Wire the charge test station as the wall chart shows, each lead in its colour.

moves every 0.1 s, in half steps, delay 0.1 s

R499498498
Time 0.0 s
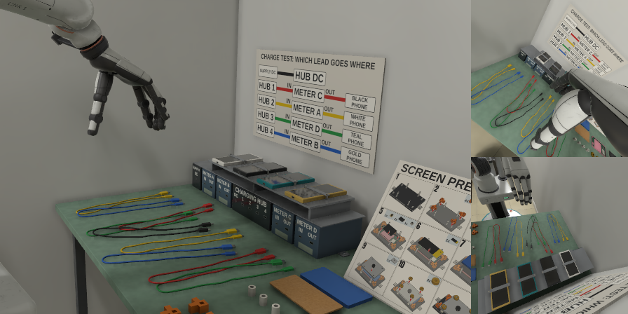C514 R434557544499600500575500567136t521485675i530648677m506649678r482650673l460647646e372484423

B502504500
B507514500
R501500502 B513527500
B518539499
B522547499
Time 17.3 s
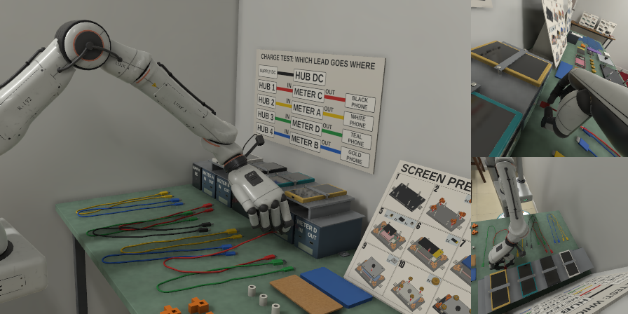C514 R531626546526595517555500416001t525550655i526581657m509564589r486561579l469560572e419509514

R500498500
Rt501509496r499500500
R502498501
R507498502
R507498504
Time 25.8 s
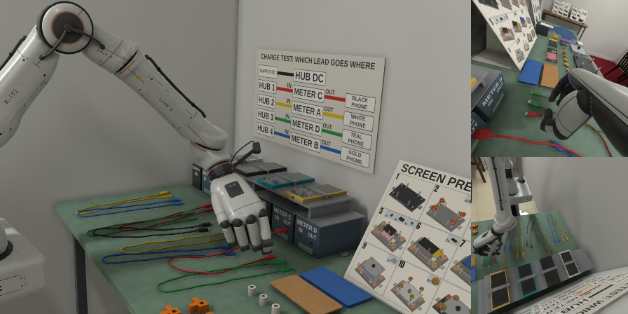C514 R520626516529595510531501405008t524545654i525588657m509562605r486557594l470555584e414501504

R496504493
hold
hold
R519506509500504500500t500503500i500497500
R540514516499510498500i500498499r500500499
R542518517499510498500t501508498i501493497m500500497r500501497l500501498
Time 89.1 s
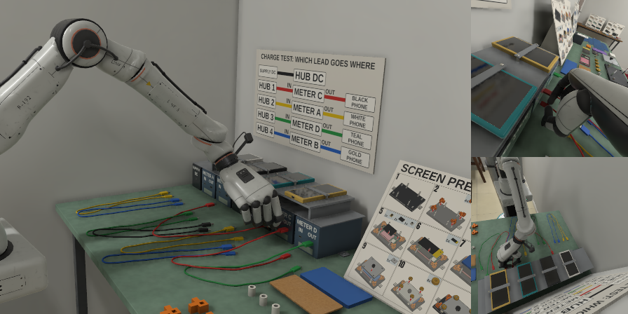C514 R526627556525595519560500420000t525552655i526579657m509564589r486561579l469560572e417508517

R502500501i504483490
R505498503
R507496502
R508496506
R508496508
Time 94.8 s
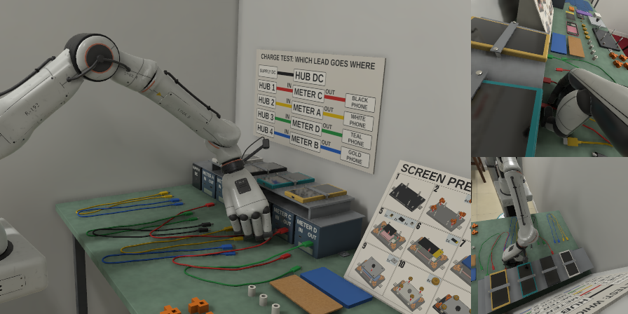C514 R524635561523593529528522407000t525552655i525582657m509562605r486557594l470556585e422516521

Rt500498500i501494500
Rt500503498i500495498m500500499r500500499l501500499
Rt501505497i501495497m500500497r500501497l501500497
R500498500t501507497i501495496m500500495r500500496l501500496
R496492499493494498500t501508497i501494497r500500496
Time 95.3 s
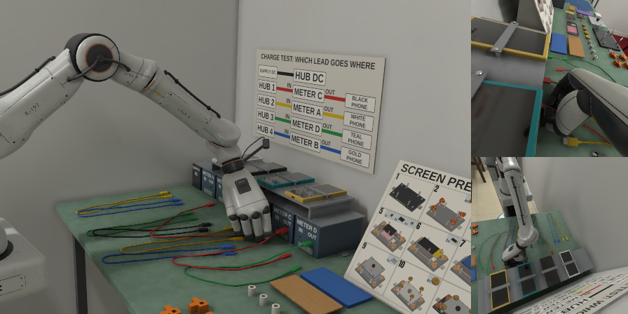C514 R524635561523593529528523407000t524551655i526579657m509562604r486557592l470556584e422516521

R493484498484488494500i501493497m500500495r500500496l501501496
R491476496481488493500t500509496i501493496m500500496r500501496
R491474496481488493500t501509496i502492496m500500496r500501496l500501497
R492474494481488493500t501510495i502491495m500500496r500501497l500501497
R495476495483488492500r500501498
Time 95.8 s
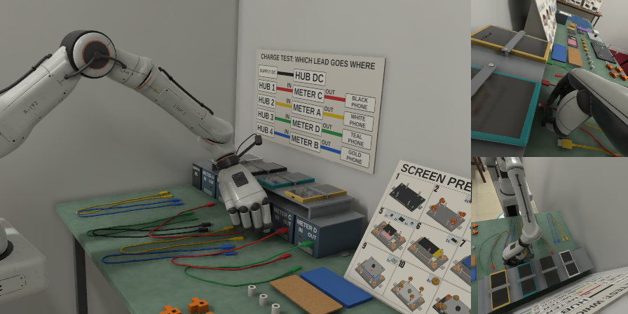C514 R522630560526595518538507408000t524552655i526579658m509562596r486558586l470557578e418513522

R497484497490494494500t501511495i501490494r500502498
hold
Rt501512495i502489494
Rt501511495i502490495m500501498r499501498l500501498
R497496497t501509495i502492495m500501497r499501497
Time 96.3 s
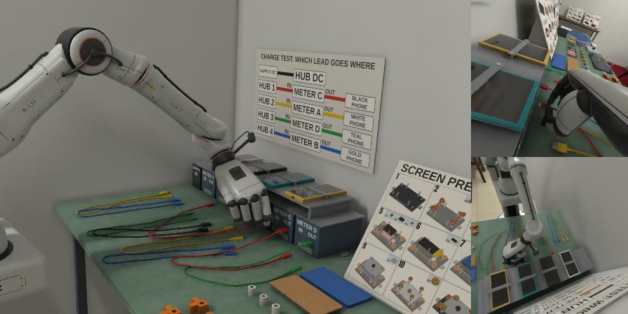C514 R522628559528595513542500409000t524552656i526579658m509562594r486560583l470558576e417513523

R500488485500498500500m500501497l500501498
R504480476500496500500m500501497r500501498l500501498
R510486476500496500500t501509496r500501498
R514500484500496500500t501511495i502490495
R515508496t501510495i501491495m500500499
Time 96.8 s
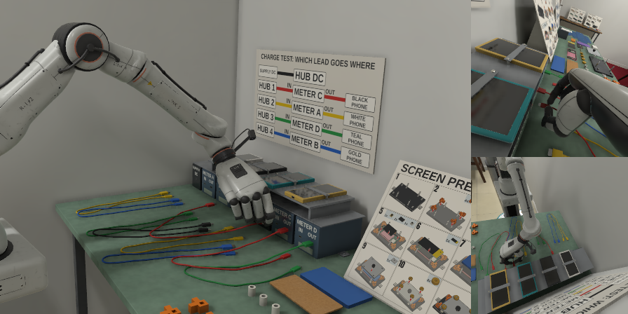C514 R523625556528595514544500410000t525552655i526579657m509564590r486561580l469559573e417510520

R516506504t501509496i501492496
R507504504
hold
hold
R502496501
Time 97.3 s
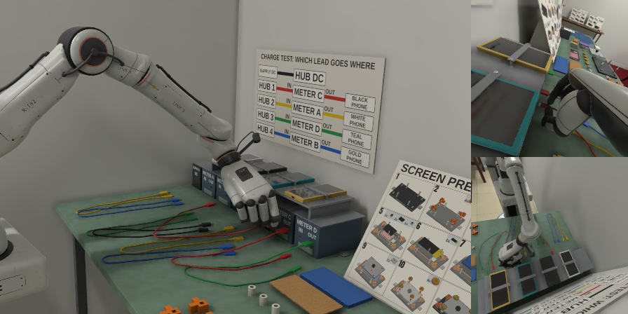C514 R526627556527595514545500411000t525552655i526579657m509564589r486561579l469560572e419512521

R507494502
hold
hold
hold
R500498500
R500500500
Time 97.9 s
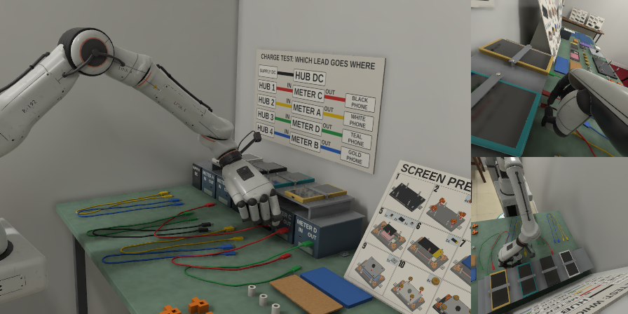C514 R527626556528595514545500411000t525552655i526579658m509564589r486561579l469560572e419513521

hold
hold
Rt501510495i502491495
Rt501512494i502489494
Rt501514493i502487493
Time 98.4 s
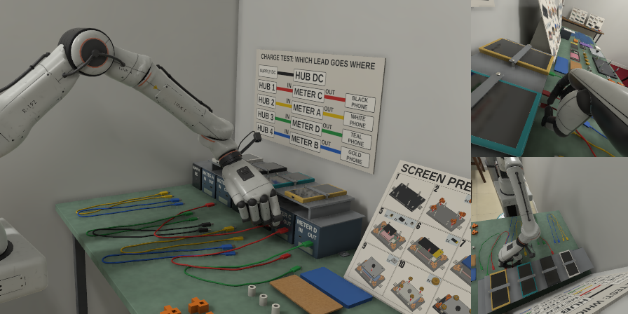C514 R527627556528595514545500411000t525552655i527579658m509564589r486561579l469560572e419513521

R501498502t501515492i502485491
R502498501i502486492
R503498503i503485492
R505498503t502517491i503484491
Rt502518491i503483490
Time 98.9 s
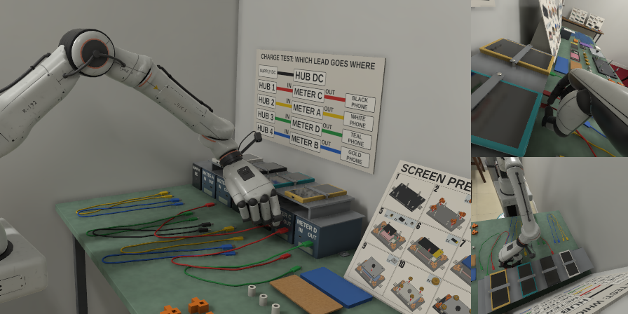C514 R527627557527595514545500411000t524552655i526579658m509564589r486561579l469560572e420513521

Rt503518491
hold
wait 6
R500498500
R499498498
R495498497
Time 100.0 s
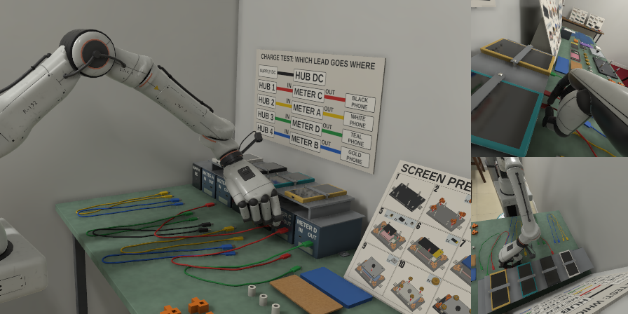C514 R528627557528595514545500411000t523552655i526580658m509564589r486561579l469560572e420514521

R492496494
Rt504514493i503487492
R497498497t503509495i501491495m500500499r500501499l500500499
hold
Rl501500500
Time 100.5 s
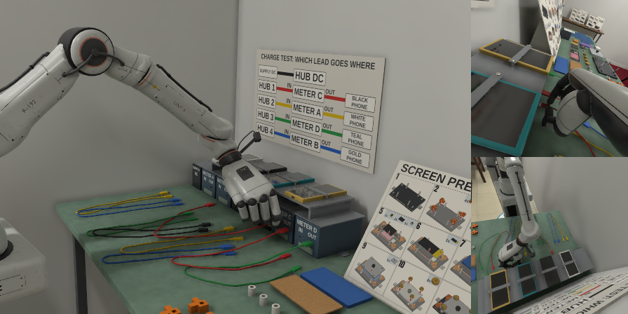C514 R527626556528595514545500411000t524552655i526579658m509564588r486561579l468560572e419513521

Rm500500501
hold
R498500499502490499500
R497502497501482498500
R499500496501486498500i502491495
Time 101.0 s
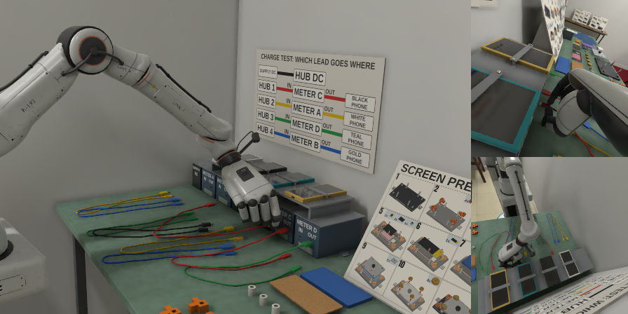C514 R527627556527595516550501413000t524552655i526579658m509564589r486562579l469560572e419512520

Rt502512494i502489494
R498498499t502511494i502490494
Rt502509495i502492495
hold
Rt501509496
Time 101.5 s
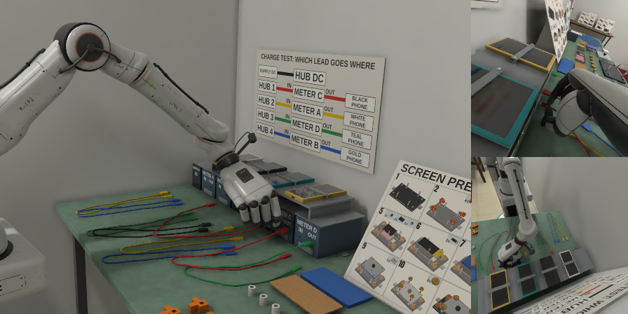C514 R526627556527595518553501415000t525552655i526579657m509564589r486562579l469560572e418510519

R499498498501496498500i501492496
R499498498501492498500
R499496498501492498500
hold
R499498498500500500500
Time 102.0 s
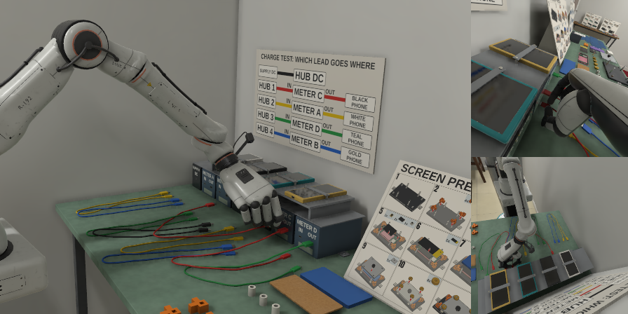C514 R527627556528594520557500418000t525552656i526579657m509564589r486562579l469560572e417509518

hold
hold
hold
R498500499500498500500
hold
R499498498500498500500
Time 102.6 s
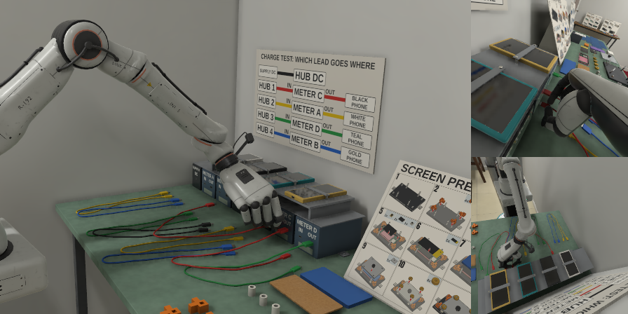C514 R527627556527594520558500418000t525552656i526579657m509564589r486562579l469560572e417509518

R500498500
hold
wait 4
R500498500
hold
hold
